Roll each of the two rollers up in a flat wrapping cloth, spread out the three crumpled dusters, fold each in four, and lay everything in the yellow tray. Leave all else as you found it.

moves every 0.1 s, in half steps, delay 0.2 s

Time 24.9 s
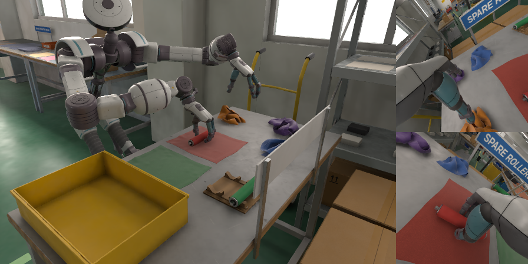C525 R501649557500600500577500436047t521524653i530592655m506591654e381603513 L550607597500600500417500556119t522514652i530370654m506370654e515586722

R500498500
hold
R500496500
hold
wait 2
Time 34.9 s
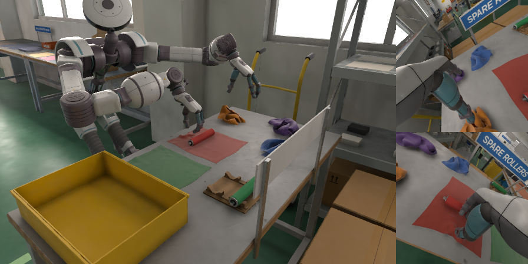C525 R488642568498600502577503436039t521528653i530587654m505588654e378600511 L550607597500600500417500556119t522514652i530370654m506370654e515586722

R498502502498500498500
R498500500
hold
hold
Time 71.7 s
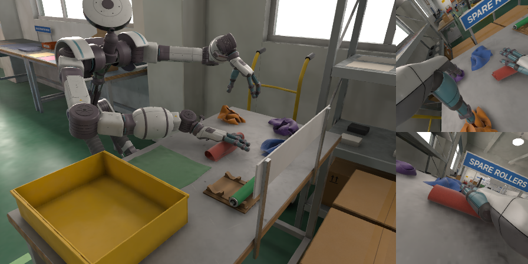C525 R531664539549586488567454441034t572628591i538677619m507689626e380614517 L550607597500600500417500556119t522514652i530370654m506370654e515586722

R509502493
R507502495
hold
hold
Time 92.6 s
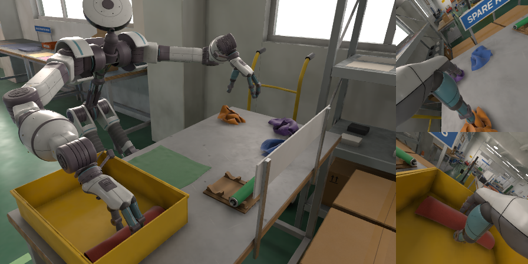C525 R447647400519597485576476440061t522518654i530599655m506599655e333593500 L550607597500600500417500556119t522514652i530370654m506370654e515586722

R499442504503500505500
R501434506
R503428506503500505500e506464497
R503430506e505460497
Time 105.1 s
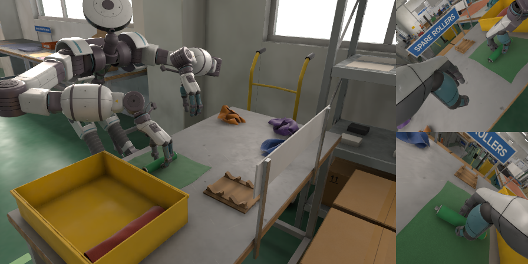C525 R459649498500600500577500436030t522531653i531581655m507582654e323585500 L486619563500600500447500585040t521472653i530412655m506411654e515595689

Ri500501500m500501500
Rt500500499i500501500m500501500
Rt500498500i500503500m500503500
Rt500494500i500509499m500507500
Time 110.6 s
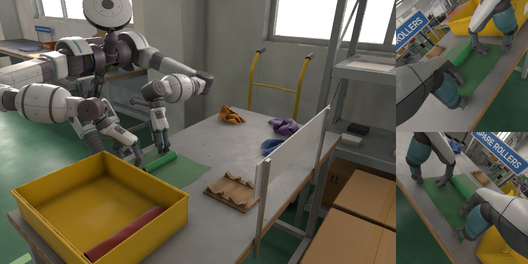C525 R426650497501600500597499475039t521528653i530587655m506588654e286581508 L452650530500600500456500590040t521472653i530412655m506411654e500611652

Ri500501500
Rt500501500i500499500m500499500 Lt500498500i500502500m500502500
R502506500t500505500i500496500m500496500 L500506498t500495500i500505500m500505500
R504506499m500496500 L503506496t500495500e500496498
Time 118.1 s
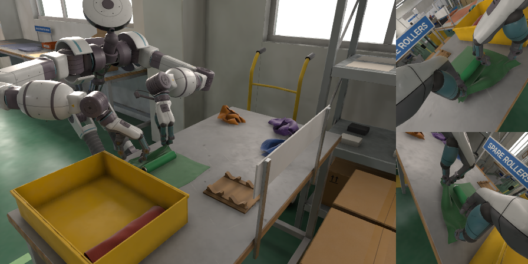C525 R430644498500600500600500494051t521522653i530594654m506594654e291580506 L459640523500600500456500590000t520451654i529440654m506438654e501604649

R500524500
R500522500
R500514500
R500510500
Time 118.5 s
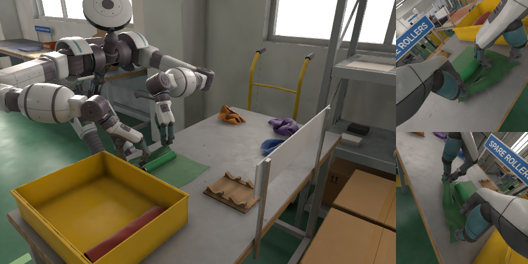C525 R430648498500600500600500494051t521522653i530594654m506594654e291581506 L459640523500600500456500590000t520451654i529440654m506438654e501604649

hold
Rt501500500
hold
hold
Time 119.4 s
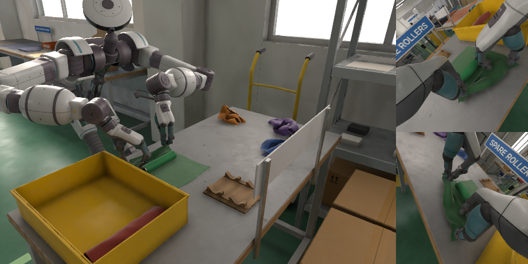C525 R431650498500600500600500494045t521525653i530591654m506591654e292582506 L459640523500600500456500590000t520451654i529440654m506438654e501604649

R504506499t500504500i500496500
R504506499t500504500i500496500m500495500
R504506499t500505500i500496500m500495500
R504506499t500505500i500496500m500495500
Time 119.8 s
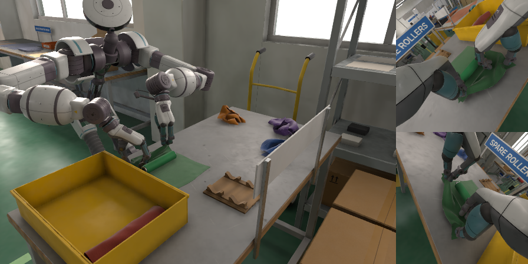C525 R432650498500600500600500494036t521530653i529586654m506585654e293582505 L459640523500600500456500590000t520451654i529440654m506438654e501604649

R506506501t500505500i500496500m500495500
R506506501t500505500i500496500m500495500
R504506499t501505500i500496500m500495500
R504506499t501505500i500497500m500495500
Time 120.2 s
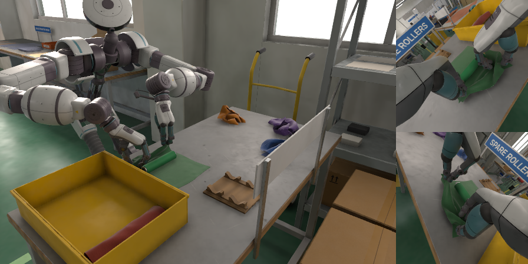C525 R433650498500600500600500494025t521535653i529581654m506579654e294582505 L459640523500600500456500590000t520451654i529440654m506438654e501604649

R504506499t501505500i500496500m500495500
R506506499t500505500m500495500
Rt500505500i500496501m500495500
R504506499t500505500i500496500m500495500
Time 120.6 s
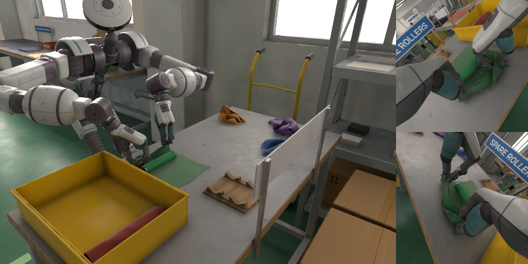C525 R434650498500600500600500494015t521540653i529577654m506573654e295582505 L459640523500600500456500590000t520451654i529440654m506438654e501604649

R504506499t500505500i500495500m500495500
R504506499t500505500i500495500m500495500
R504506501t500506500i500495500m500495500
R504506501t500506500i500495500m500495500
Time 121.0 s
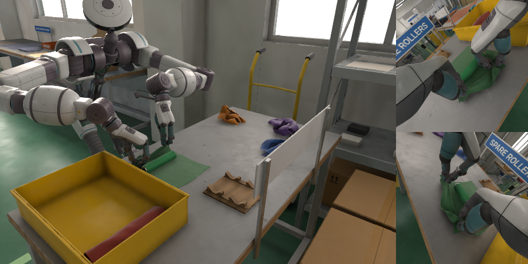C525 R435650498500600500600500494002t521546654i529571655m506566655e296582505 L459640523500600500456500590000t520451654i529440654m506438654e501604649

R504506499t500503500i500494500
Rt501502499i500493499
Rt501507498i500495499
Rt502519494i500491496m501494497
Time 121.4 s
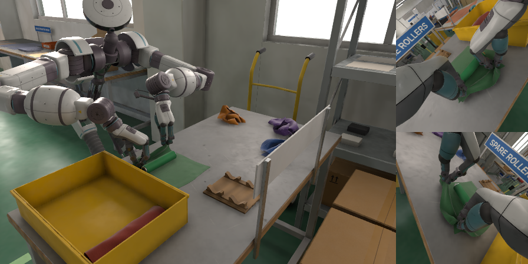C525 R436650498500600500600500494000t521546655i529567656m505563656e296582504 L459640523500600500456500590000t520451654i529440654m506438654e501604649

Rt503530489i499485493m501491495
Rt504537485i499479490m501488493
hold
Rm502489494
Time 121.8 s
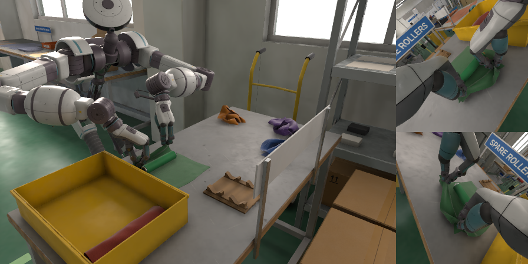C525 R436650498500600500600500494000t521547655i529566655m506562655e297583504 L459640523500600500456500590000t520451654i529440654m506438654e501604649

hold
Rm502492496
R502504502 L503500496
R502498500 L505498495502500502500
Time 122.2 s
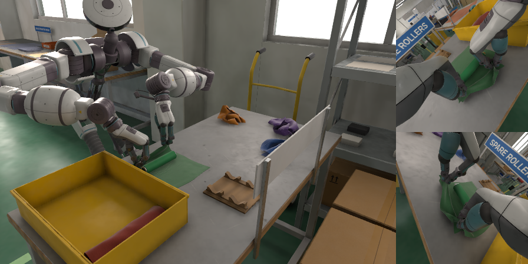C525 R436650498500600500600500494000t522548655i530566655m506559654e297583504 L459640523500600500456500590000t520451654i529440654m506438654e501604649

R502490498502502502500 L509496493503500505500
R502482498502504502500 L512494489505500505500
R504476499504504503500 L514492488505500505500
R505474495504504503500 L512492487505500507500
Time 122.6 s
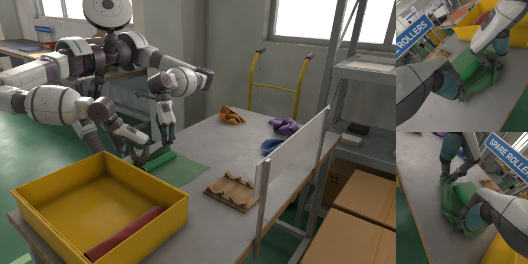C525 R436649498499600501600501493000t522548655i530566655m505559654e297582504 L461639522498600501456498590000t520451654i529440654m506438654e501604648

R507474491503504505500 L514494486505500507500
R512476489503504505500e517488494 L516496486505500507500
R514480490503504505500 L518498486505500507500
R514480488503506505500 L518500486505500507500
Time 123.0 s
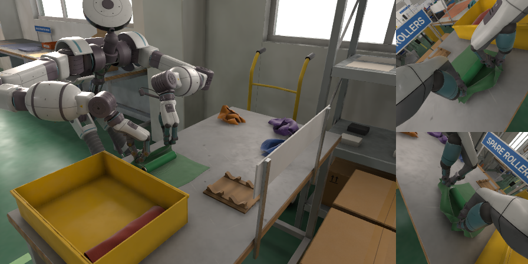C525 R437643497497600503599504490000t522548655i530566655m505559654e299581504 L463638520493600506457492590000t520451654i529440654m506438654e500603646

R516484486503506506500 L516500486505500507500
R518484484503504506500 L516500486505500507500
R519488482503504506500 L516502486505500507500e496490487
R521492481505504507500 L516502486505500507500
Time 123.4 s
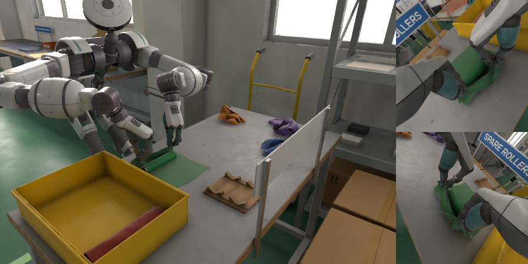C525 R440640494493600506599508487000t522548655i530566655m505559654e303580502 L467638517488599509457486589000t520451654i529440654m506438654e499602644

R521498481505502509500 L516500486505500507500
R523500481507502509500 L516502486505500507500
R523502481507502509500 L518504486505500507500
R523502481507502509500e543496494 L516504486505500507500
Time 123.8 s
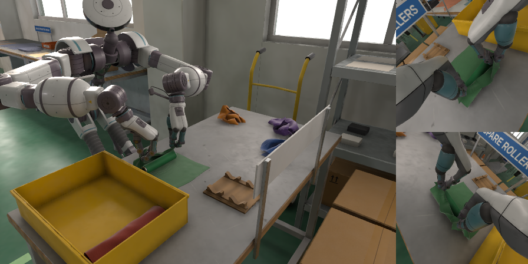C525 R444638491488599510598514485000t522548655i530566655m505559654e311579501 L470638515483598513458480589000t520451654i529440654m506438654e497600641

R521502481505502509500e543490494 L516506486505500507500
R523502483505502509500 L514508486503500505500
R521506483505502509500 L514510488503500505500
R521508483507502509500 L514508488505500507500
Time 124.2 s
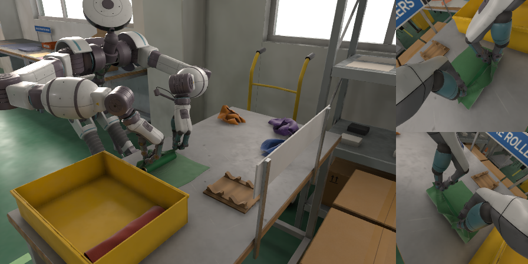C525 R449639487481597515597521484000t522548655i530566655m505559654e320578499 L473639512478596517460475588000t520451654i529440654m506438654e495600638

R521512483507500509500 L516510488505500507500
R521514483505500507500 L514510486505500505500
R518512484505500507500 L512508487503500505500
R516510486505500507500 L510506489503500505500
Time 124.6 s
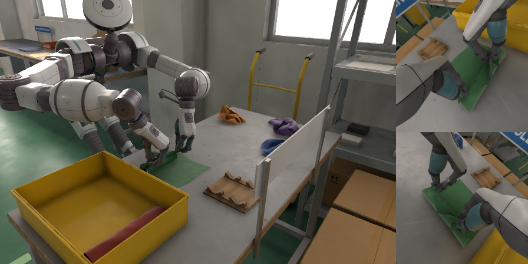C525 R453640484475595520595528485000t522548655i530566655m505559654e329579499 L476641509474594521461470587000t520451654i529440654m506438654e493600635

R512506489503500505500 L509506493
R509506493502500502500 L507504495
L504502499500500500500
R500500498500500502500
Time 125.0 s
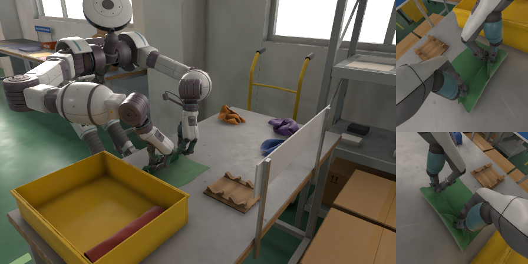C525 R456642481472593523594532486000t522548655i530566655m505559654e336580499 L478642508471593523462467586000t520451654i529440654m506438654e491600632

hold
R500500500
hold
hold
R502502498 L500502498
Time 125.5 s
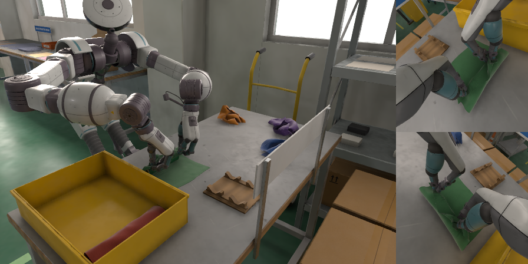C525 R456643481471593523593533486000t522548655i530566655m505559654e338580499 L478642508471593523462467586000t520451654i529440654m506438654e491600631

R505504497 L503504496
R507506495 L505506495
R509506493 L507506493
R509508493 L509508491
R509510491 L511508491
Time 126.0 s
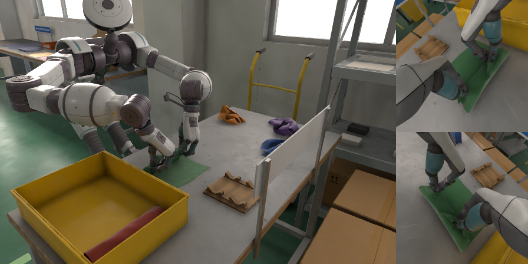C525 R457643480471593523593533486000t522548655i530566655m505559654e339580499 L479643507471593523462467586000t520451654i529440654m506438654e491600631

R509510491 L511508493
R509508493 L509506493
R507506495 L507506495
R505506497 L505504497
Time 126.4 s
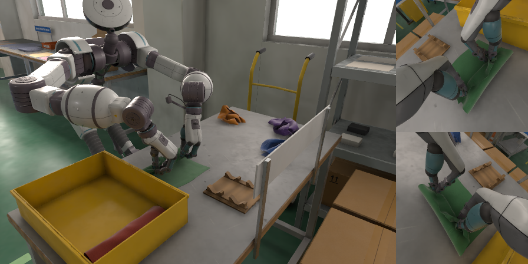C525 R459645479471593523593533486000t522548655i530566655m505559654e342581499 L481645505471593523462467586000t520451654i529440654m506438654e490600629

hold
hold
hold
hold
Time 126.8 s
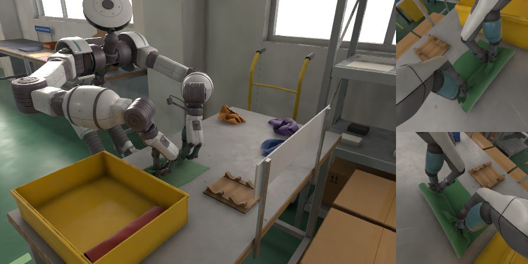C525 R460645478470593523593533486000t522548655i530566655m505559654e343582500 L482645505471593523462467586000t520451654i529440654m506438654e489601629

R502500500500500498500t503533486i499480491m501493496 L500500498t505469487i500517492m500509495
R502500498t501519492i500491495m501502498 L501500496t503483493i500505498m500500498
R504500499498500498500t500498498i500507499m500517502 L503500496t502506499i501488501m500487500e500490498
R504500499t499484499i500517501m500522501 L503498494498500498500t502514500i501481501m500485500
R506498499496500497500t499481500i500516500m500518501 L503496494497500495500t502519500m500484500
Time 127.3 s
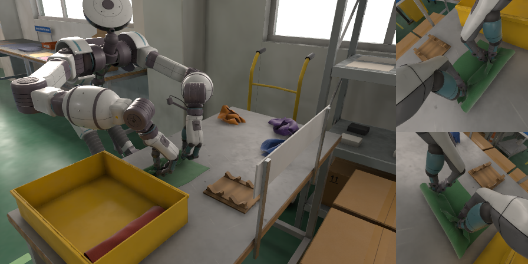C525 R460645478471593523594532486000t522549654i530568655m506562653e343582500 L482645504471593523462467586000t520450653i529438655m506437654e489600628

R506498499497500495500t499486501i500510500m500510500 L503498494497500495500t500513501i500487500m500489501
R506498499497500495500t500496500i500502499m500503500 L503498494t500505500
R506498497499500496500 L503498494496500497500t500501500
R506498497498500498500 L503498494497500495500m500499500
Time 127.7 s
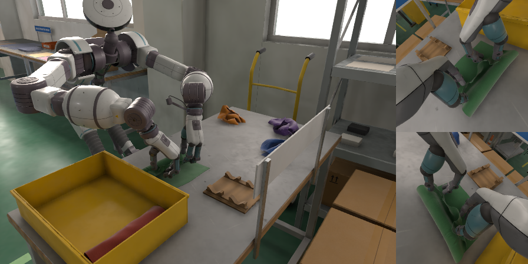C525 R462645477473594521594530485030t521533653i530583655m506582655e343582500 L483645503473594521461469587026t521466653i530420655m506419654e489599628

R506498499498500498500 L505500497
R504498501498500498500 L503500496
R502500498 L501500496498500500500
hold
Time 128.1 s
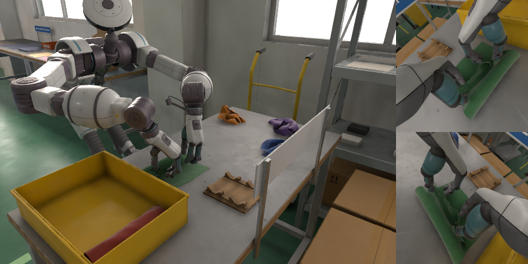C525 R463645477475595520595528485030t521533653i530583654m505583655e343582500 L484645502475595520460471587030t522467653i529417655m506417655e489599628

hold
hold
hold
hold
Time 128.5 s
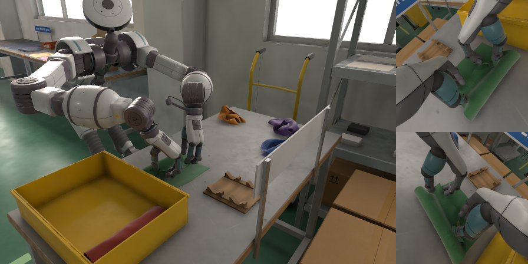C525 R463645477476595520595527485030t521533653i530583654m505583655e343582500 L484645501476595519460472588030t522467653i529417655m506417655e489599628

R500488500497502495500e488486498 L504484503497498495500
R502476500493504493500 L507468505493496491500
R500464502489506490500 L514450518492494487500
R499464506487508488500 L522448533490494484500
R494468511488512486500 L529452550490494486500
